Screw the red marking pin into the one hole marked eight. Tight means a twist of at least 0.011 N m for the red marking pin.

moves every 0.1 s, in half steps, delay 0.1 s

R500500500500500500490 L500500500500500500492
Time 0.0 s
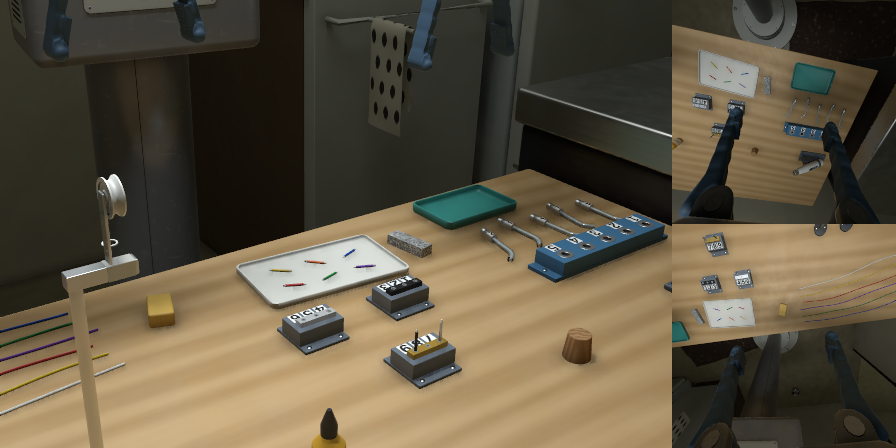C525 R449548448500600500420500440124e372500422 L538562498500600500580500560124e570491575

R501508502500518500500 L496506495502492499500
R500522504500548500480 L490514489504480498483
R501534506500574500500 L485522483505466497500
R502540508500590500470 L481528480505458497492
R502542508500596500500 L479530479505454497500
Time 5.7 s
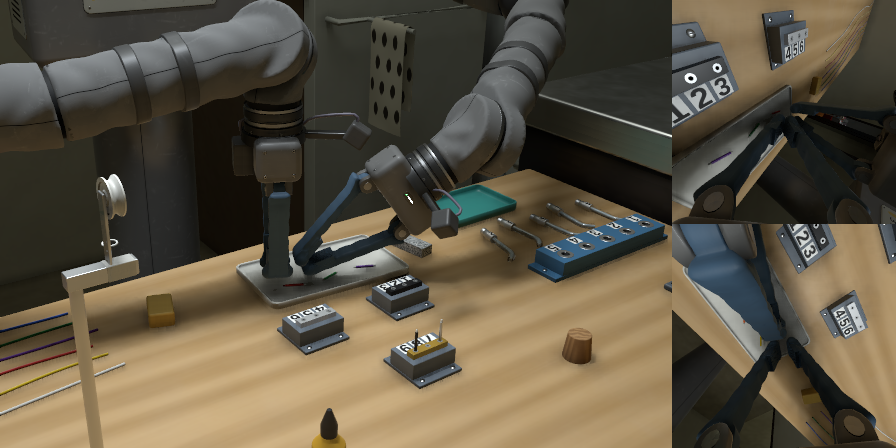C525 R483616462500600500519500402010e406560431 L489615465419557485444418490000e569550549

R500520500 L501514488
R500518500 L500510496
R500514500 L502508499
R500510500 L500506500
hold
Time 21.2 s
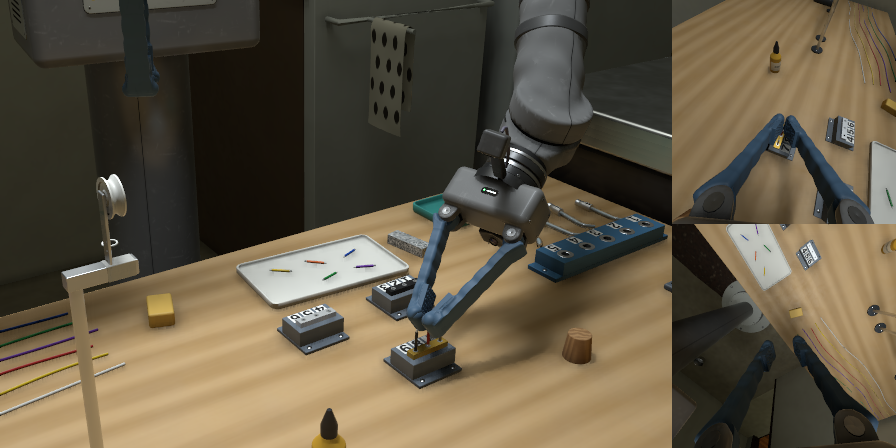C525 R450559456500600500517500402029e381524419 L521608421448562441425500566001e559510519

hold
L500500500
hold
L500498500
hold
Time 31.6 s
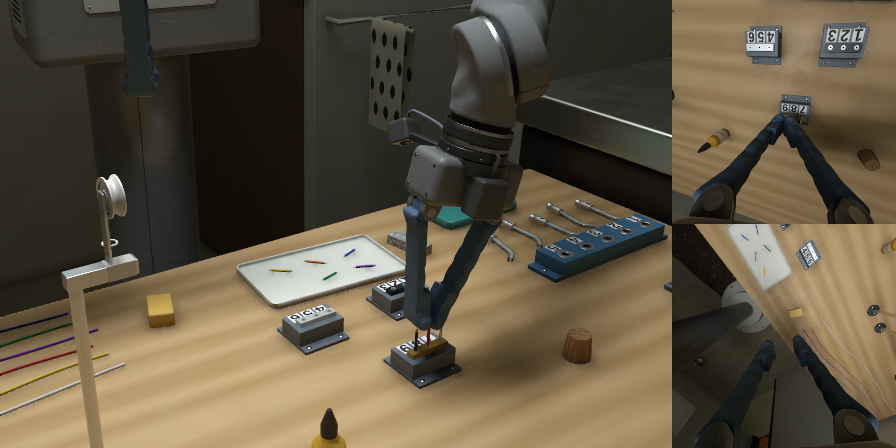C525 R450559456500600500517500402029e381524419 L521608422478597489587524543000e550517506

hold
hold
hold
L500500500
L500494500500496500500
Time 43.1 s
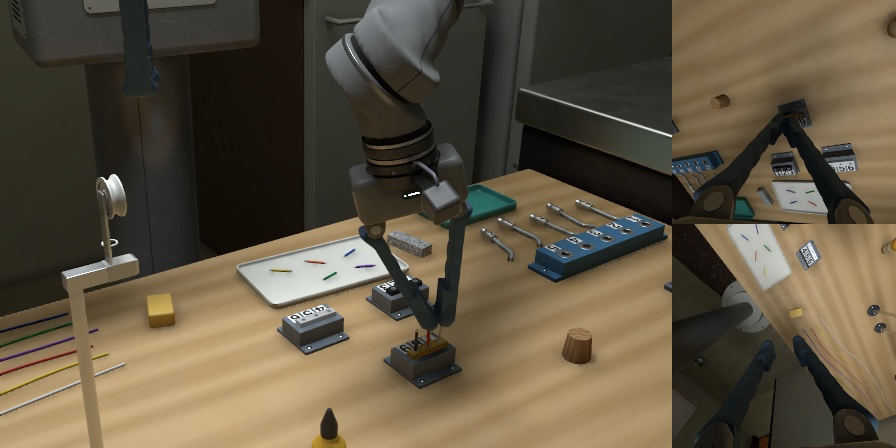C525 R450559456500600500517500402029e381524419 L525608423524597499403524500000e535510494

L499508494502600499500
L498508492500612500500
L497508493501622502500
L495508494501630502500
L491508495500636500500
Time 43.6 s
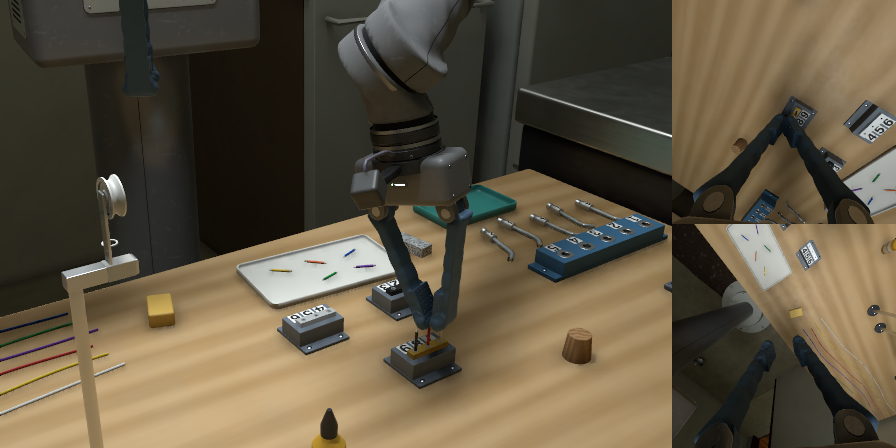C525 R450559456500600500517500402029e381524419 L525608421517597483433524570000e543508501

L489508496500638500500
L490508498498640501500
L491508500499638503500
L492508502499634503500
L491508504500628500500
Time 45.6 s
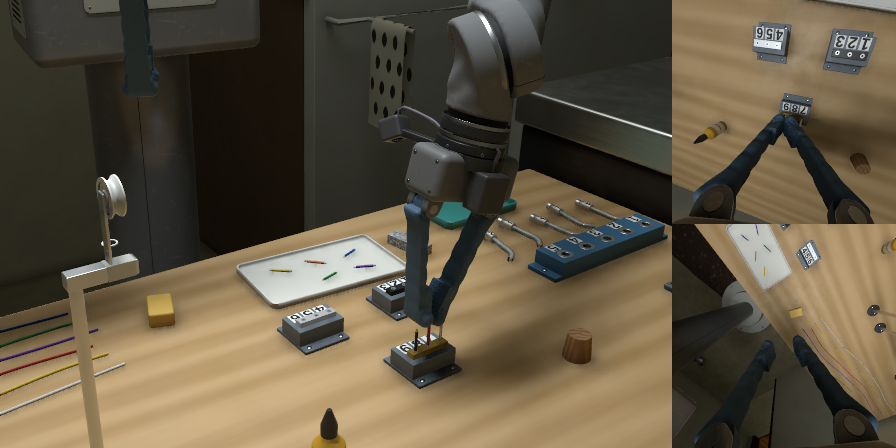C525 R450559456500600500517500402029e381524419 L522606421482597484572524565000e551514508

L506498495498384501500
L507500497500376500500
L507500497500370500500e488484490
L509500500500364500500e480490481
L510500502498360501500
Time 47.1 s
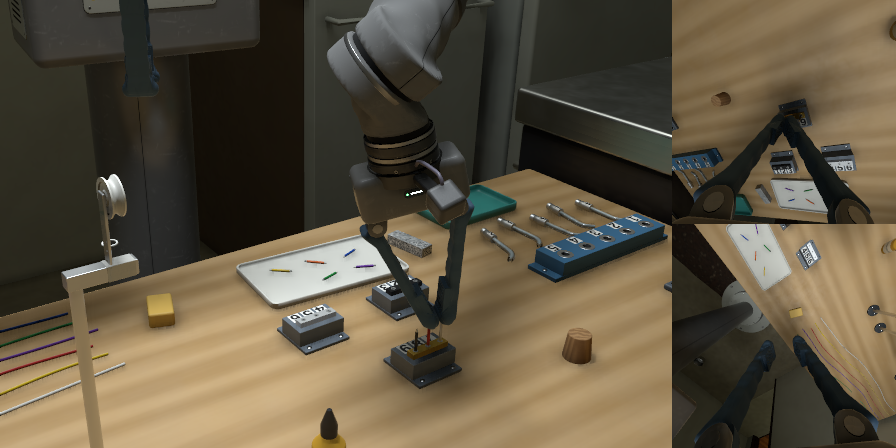C525 R450559456500600500517500402029e381524419 L525608423524597504404524484000e534512493

L501510497500542500500
L501510497500570500500
L500508496500586500500
L498508496500600500500
L497508495500612500500
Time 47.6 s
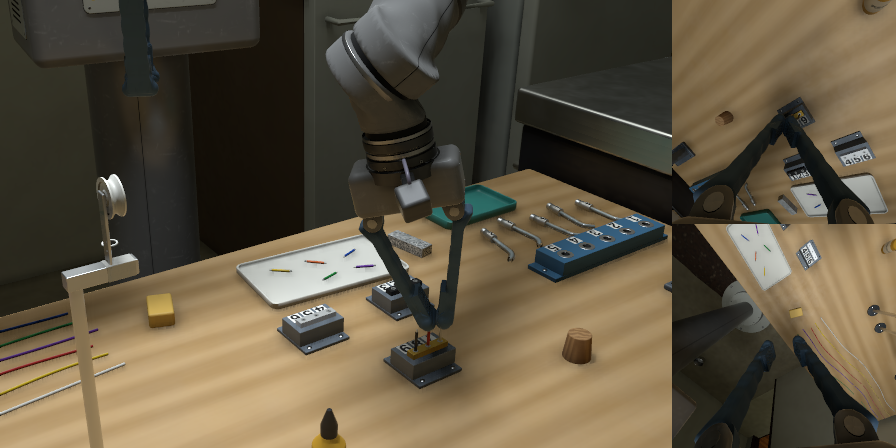C525 R450559456500600500517500402029e381524419 L525608422524597495405524521000e537511496

L497508493500624500500
L495510494501630502500
L491510495501636502500
L490508498500638500500
L491508500500640500500
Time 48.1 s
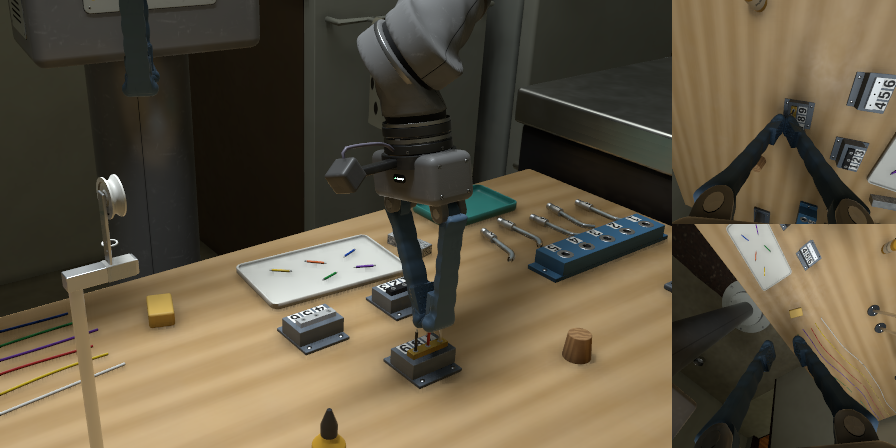C525 R450559456500600500517500402029e381524419 L524608421508597478467524591000e548510505

L491508500500638500500
L492508502500634500500
L490508503499626503500
L491508504499618503500
L494508505499608503500
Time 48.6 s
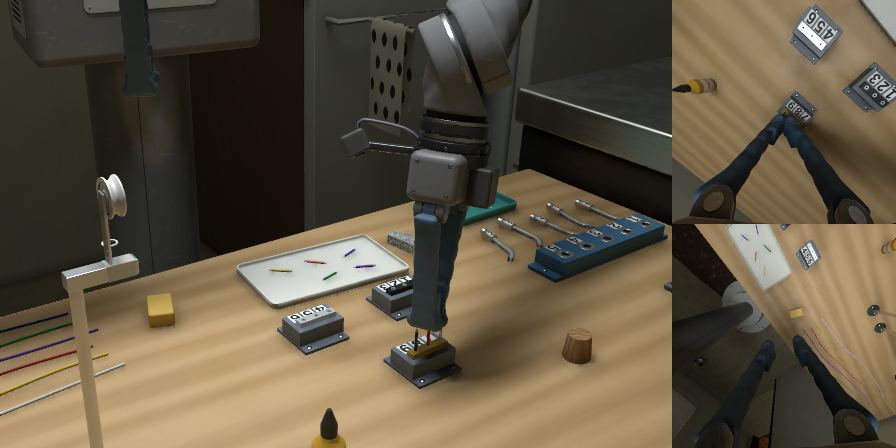C525 R450559456500600500517500402029e381524419 L522608421487597480555524580000e552515509

L494508505498594501500
L495508504500580500500
L497508504500554500500
L496508502500530500500
hold
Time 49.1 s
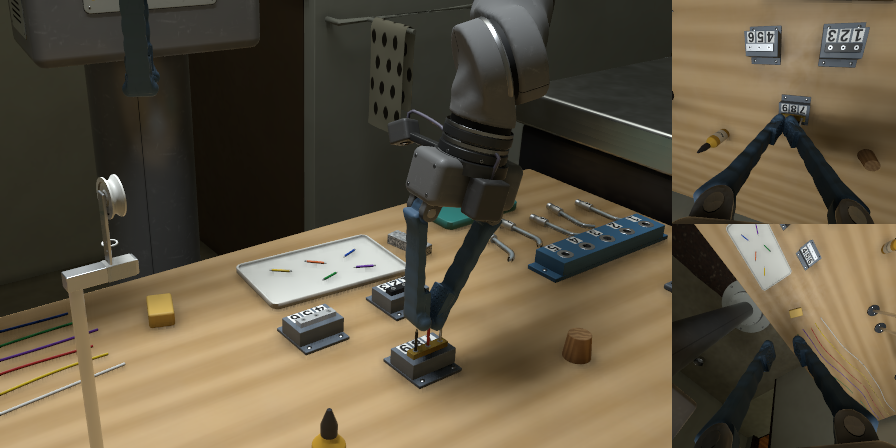C525 R450559456500600500517500402029e381524419 L521608422478597489587524543000e550518506

L498508501
hold
hold
L499500503
L500494500500496500500
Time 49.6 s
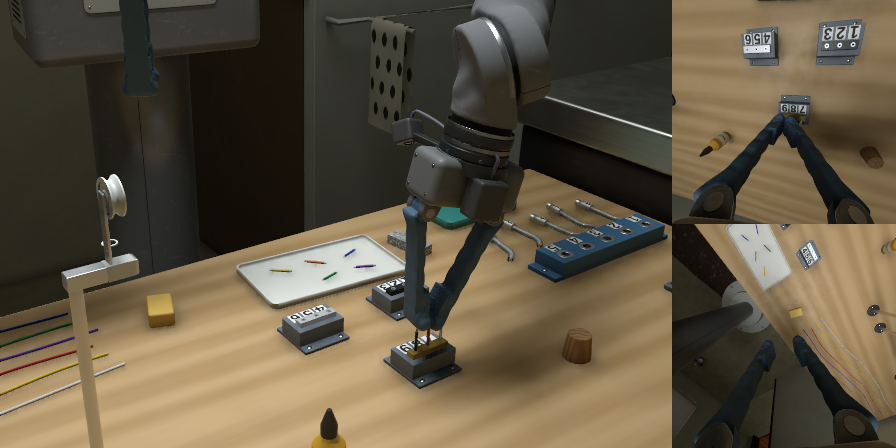C525 R450559456500600500517500402029e381524419 L521608422478597490588524542000e550518506

L502490499500470500500
L502490495500438500500
L505494496500410500500
L506496495498394501500
L506498495498384501500
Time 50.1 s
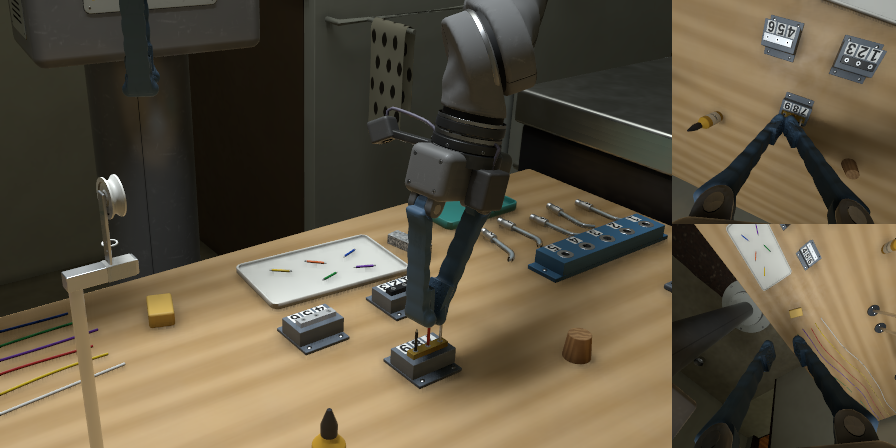C525 R450559456500600500517500402029e381524419 L522607421485597482561524576000e552515509

L507498497498378501500e492466497
L508500498500370500500
L509498500500364500500
L510500502500360500500
L510500502500358500500
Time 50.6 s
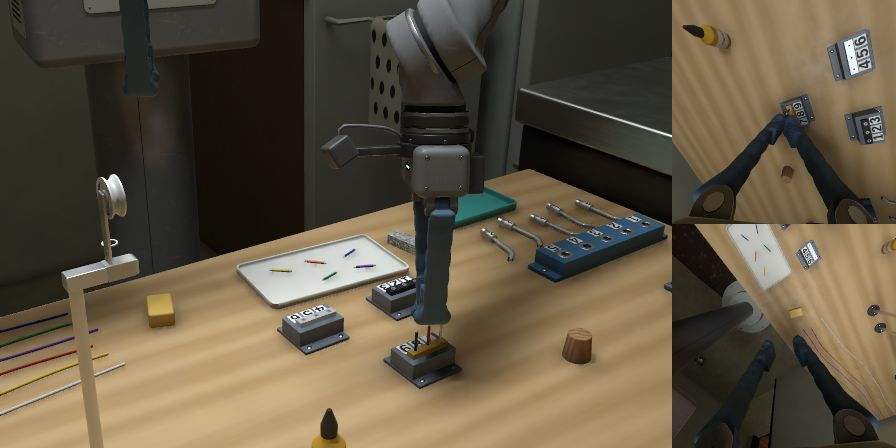C525 R450559456500600500517500402029e381524419 L524606421506597477474524594000e549508506

L509500505499360498500
L507498505499364498500
L504500509499370498500
L503500507500376500500
L502504508500386500500
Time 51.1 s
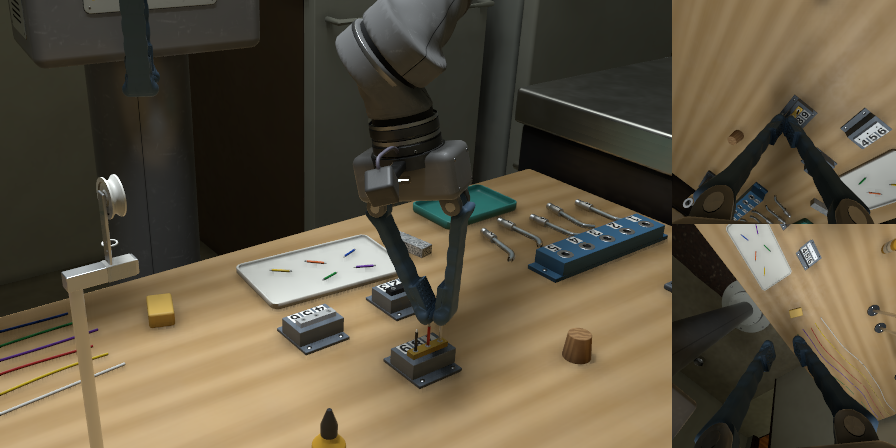C525 R450559456500600500517500402029e381524419 L525606422523597493407524529000e539509497

L499506507500400500500
L499512507501430497500
L499516503499466498500
L500514500499508498500
L501510497500540500500
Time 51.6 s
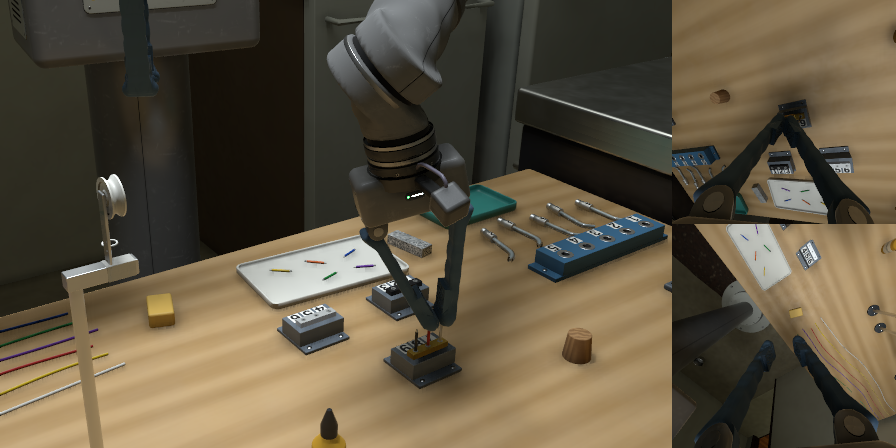C525 R450559456500600500517500402029e381524419 L525608423524597503404524486000e534512494

L501510497502568499500
L500510496502586499500
L499508494500602500500
L497508495501612502500
L495510494501622502500
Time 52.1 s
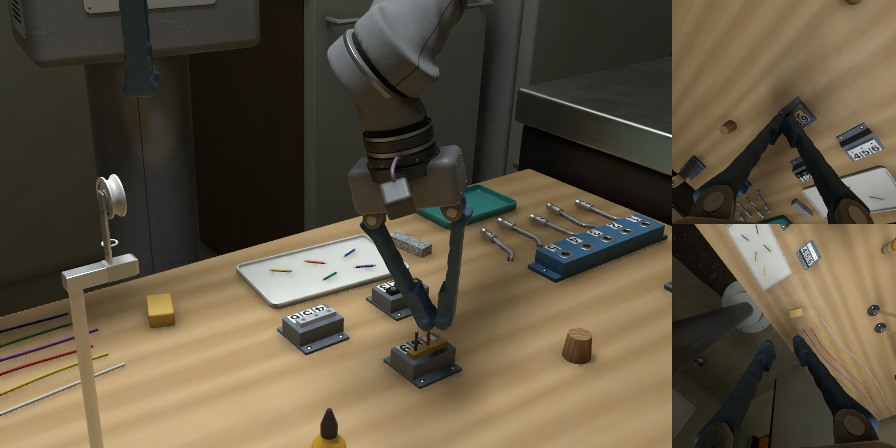C525 R450559456500600500517500402029e381524419 L525608422522597489413524543000e540509498

L493510495500630500500
L491508495500636500500
L492508497500640500500
L490508498500640500500
L491508500500638500500
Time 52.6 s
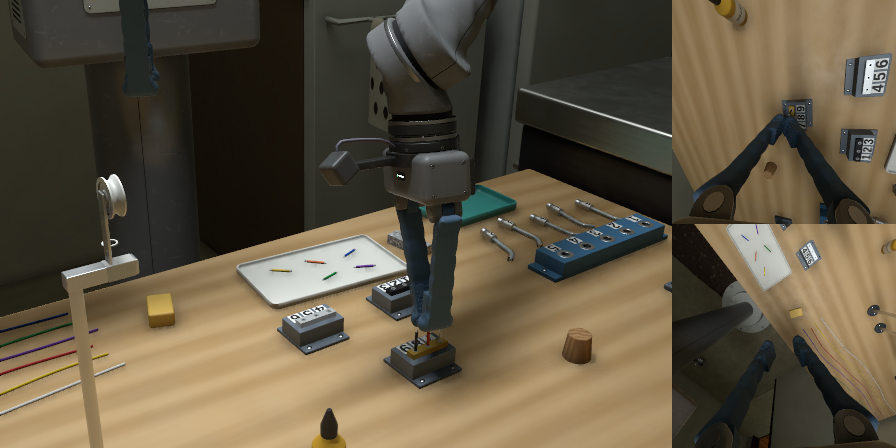C525 R450559456500600500517500402029e381524419 L524608421504597476487524596000e549510506

L490508503501632502500
L491508504501628502500
L494508505499618503500
L494508505498608501500
L494508505498594501500
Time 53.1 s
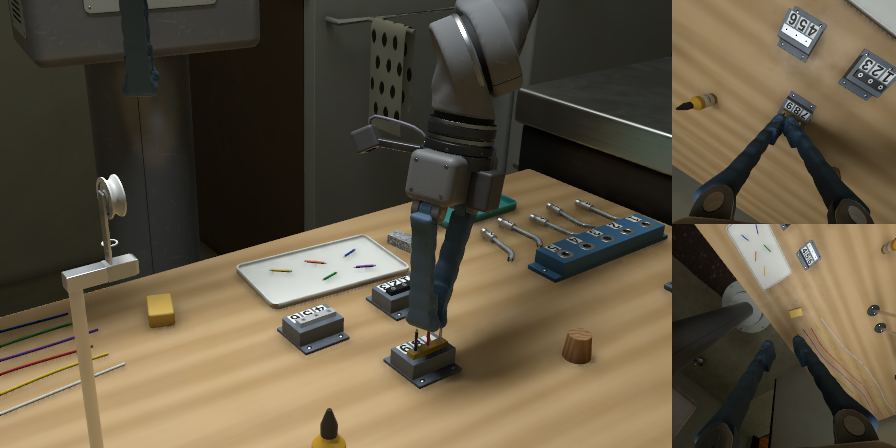C525 R450559456500600500517500402029e381524419 L522608421484597483567524571000e552515508

L495508504500580500500
L497508504500554500500
L499508503500530500500
hold
L498508501
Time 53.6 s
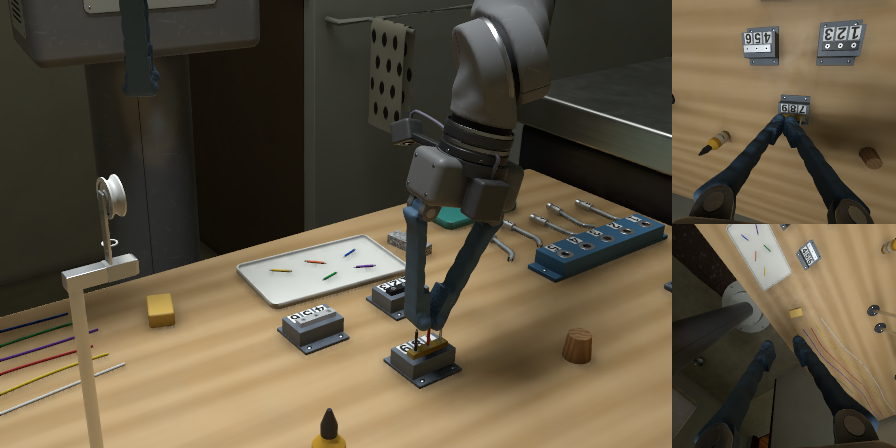C525 R450559456500600500517500402029e381524419 L522608422479597489588524542000e550517506

hold
hold
L498500501
L498494501500496500500
L501490497500470500500
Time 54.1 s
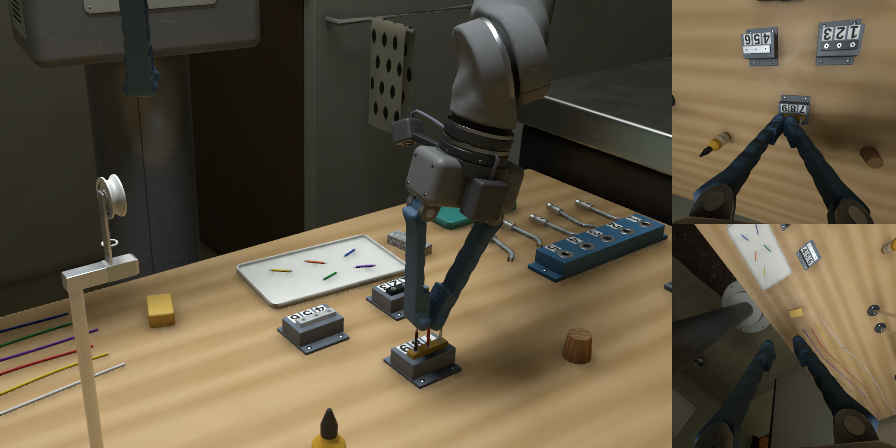C525 R450559456500600500517500402029e381524419 L521608422479597490588524542000e550517506

L503490496500438500500
L506492495500410500500
L506496495498394501500e510470515
L506498495498384501500
L507500497498376501500
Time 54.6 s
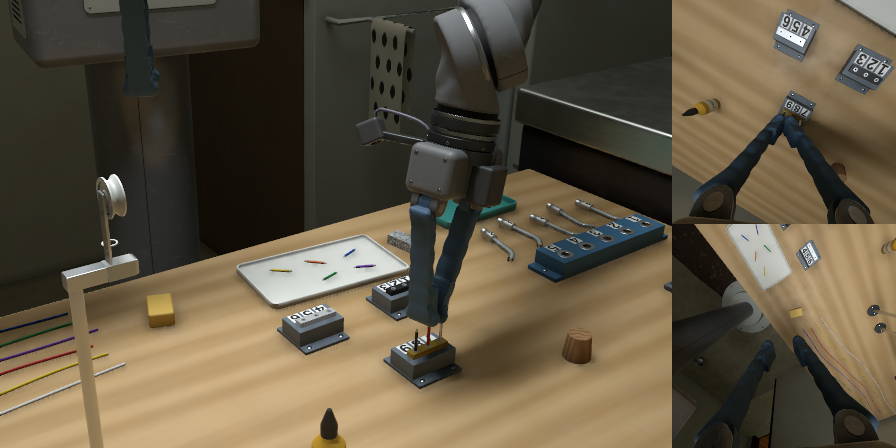C525 R450559456500600500517500402029e381524419 L522606421489597479547524585000e552512509

L508500498500370500500
L509500500500364500500
L510500502500360500500
L511498504500358500500
L509498505500360500500
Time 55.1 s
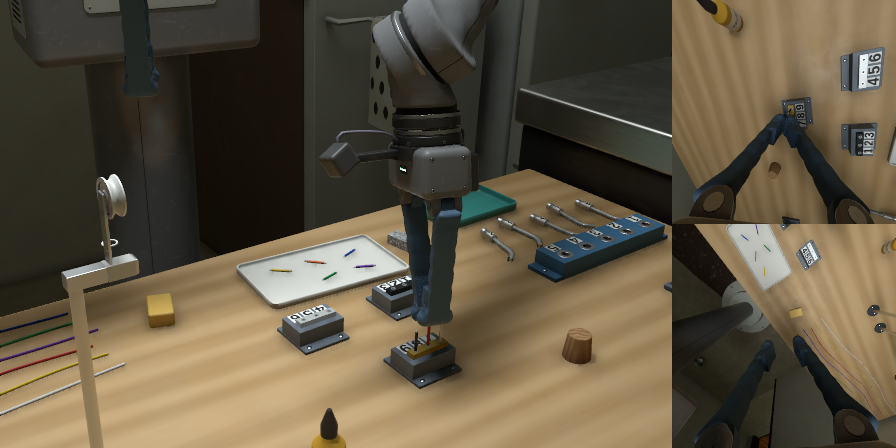C525 R450559456500600500517500402029e381524419 L524606421511597479455524586000e546507504

L507500505499364498500
L503500507499370498500
L503502510499378498500
L502504508499386498500
L500506509500398500500
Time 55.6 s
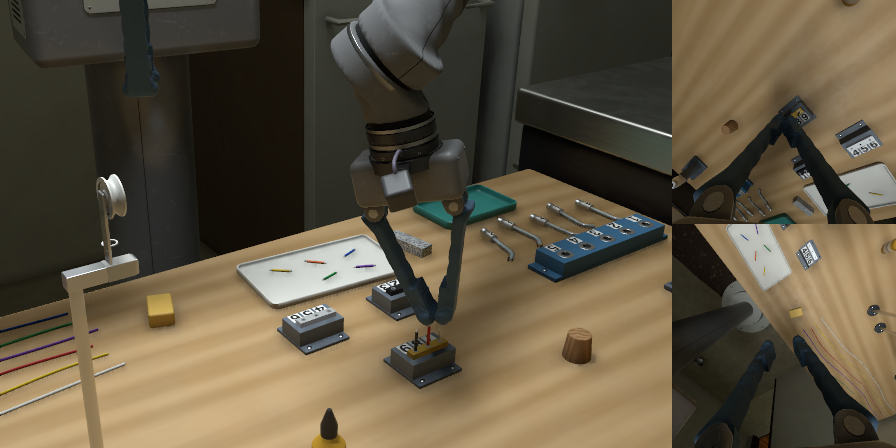C525 R450559456500600500517500402029e381524419 L525606422523597495405524521000e539508497

L500512504500430500500
L499516503
L500514500502508499500
L501510497500542500500
L501508497500570500500
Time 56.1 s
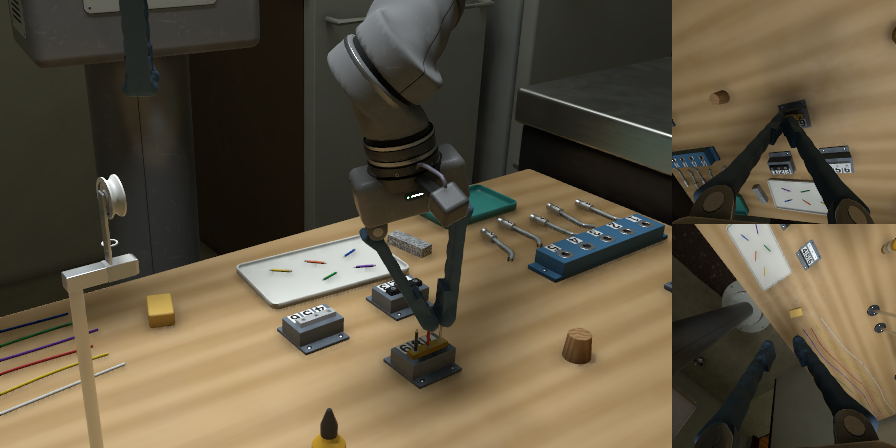C525 R450559456500600500517500402029e381524419 L525608423524597502403524492000e534511494

L500508496500586500500
L499508494500600500500
L497508493500612500500
L495508494500624500500
L493508495500630500500
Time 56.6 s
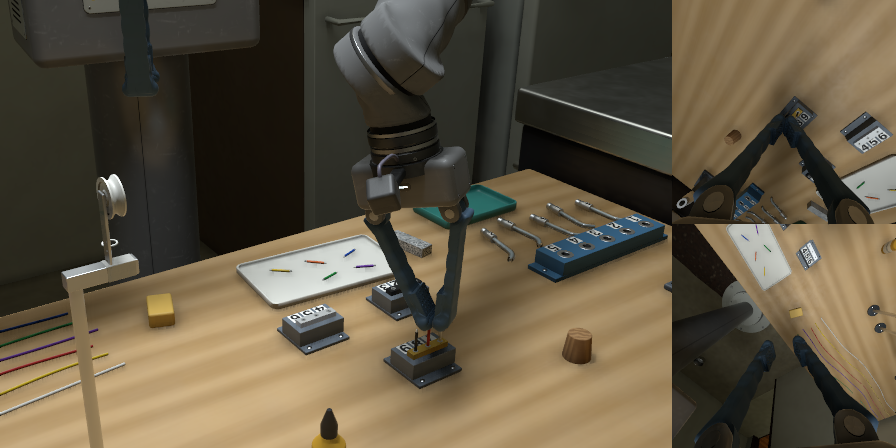C525 R450559456500600500517500402029e381524419 L525608421521597487417524550000e540509498

L493508495500636500500
L492508497500640500500
L490508498500640500500
L489508501500638500500
L490508503500632500500
